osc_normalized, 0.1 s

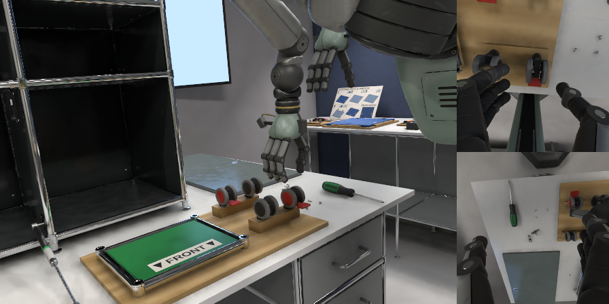R 455 -170 346, 0 0 -100, 0 100 0, 126, tips 0 -75 145, 23 74 147, 0 74 147, -23 74 147. L 475 5 145, 5 0 -100, 0 -100 0, 65, tips 0 43 145, 23 -40 147, 0 -40 147, -23 -40 147. Base. Camera -124 651 371, 78 -60 -19, -62 -78 -9

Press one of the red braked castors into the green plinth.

[0.001, -0.003, -0.001, 0.000, 0.000, 0.000, -1.00, 0.000, 0.000, 0.000, 0.000, 0.000, 0.000, 0.000, 0.000, 0.000, 0.000, 0.000, 0.000, 0.001, -0.014, -0.086, 0.000, 0.000, 0.000, 0.11, 0.000, -0.010, 0.000, 0.000, 0.010, 0.000, 0.000, 0.010, 0.000, 0.000, 0.010, 0.000, 0.000, 0.000, 0.000]
